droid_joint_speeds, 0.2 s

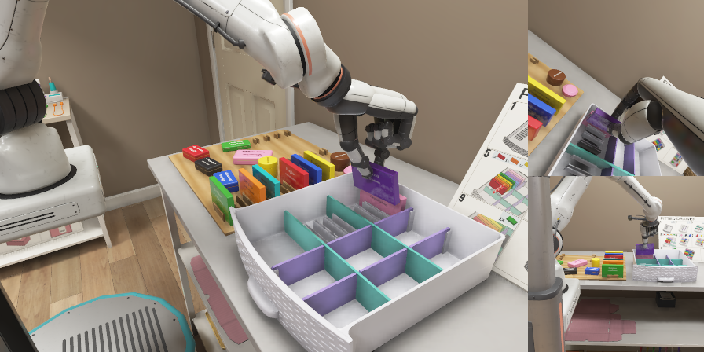R joints 46 33 90 54 41 -106, 652 -418 129, 21 -4 -98, 98 0 21, 0, tips 21 51 176, 23 81 178, 9 64 89, -15 60 80, -31 59 72. Torso joints 482. Base. Camera 214 -832 406, 40 80 -45, 88 -47 -5

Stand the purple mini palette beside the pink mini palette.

[0.00, 0.01, 0.00, 0.02, -0.01, -0.02, 1.00, 0.000, 0.000, 0.000, 0.000, 0.000, 0.000, 0.000, 0.000, 0.000, 0.000, 0.000, 0.000, 0.000, 0.000, 0.000, 0.000, 0.000, 0.000, 0.00]
